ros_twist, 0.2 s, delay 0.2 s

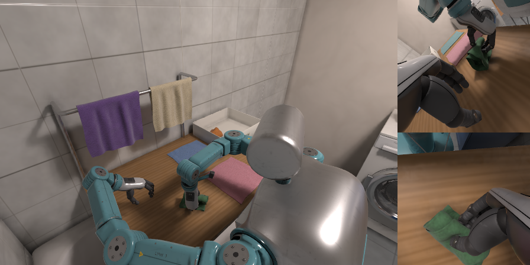R 442 15 48, 34 -57 -75, -38 65 -66, 13, tips 14 28 124, 21 55 126, 4 57 125. L 588 183 97, -6 -19 -98, 31 93 -20, 46, tips 15 -16 124, 21 -77 125, 4 -77 125. Base. Camera 30 456 762, 57 -64 -51, -75 -66 -1

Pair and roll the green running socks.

right_twist: {linear: {x: -0.001, y: 0.002, z: -0.003}, angular: {x: 0.00, y: 0.00, z: 0.00}}
right_gripper: {position: 0.000}
right_thumb: {thumb_x: 0.000, thumb_y: 0.000, thumb_z: 0.000}
right_index: {index_x: 0.000, index_y: 0.000, index_z: 0.000}
right_middle: {middle_x: 0.000, middle_y: 0.000, middle_z: 0.000}
left_twist: {linear: {x: 0.000, y: 0.000, z: 0.000}, angular: {x: 0.00, y: 0.00, z: 0.00}}
left_gripper: {position: 0.047}
left_thumb: {thumb_x: 0.000, thumb_y: 0.000, thumb_z: 0.000}
left_index: {index_x: 0.000, index_y: 0.000, index_z: 0.000}
left_middle: {middle_x: 0.000, middle_y: 0.000, middle_z: 0.000}
cmd_vel: {linear: {x: 0.000, y: 0.000}, angular: {z: 0.00}}
